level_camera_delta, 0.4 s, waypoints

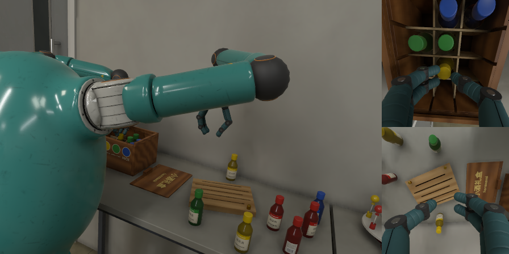R 106 274 878, 0 100 0, -91 0 41, 28, tips 0 -23 145, 12 22 146, -12 22 147. L -262 408 1134, 4 100 2, -42 4 -91, 17, tips 0 17 145, 12 -17 147, -12 -17 146. Base. Camera 541, 4 29 96, 99 -12 0

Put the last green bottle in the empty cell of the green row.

R493541432503500505501t500500500i500500500m500500500 L440448508499497501510t500505500i500496500m500496500
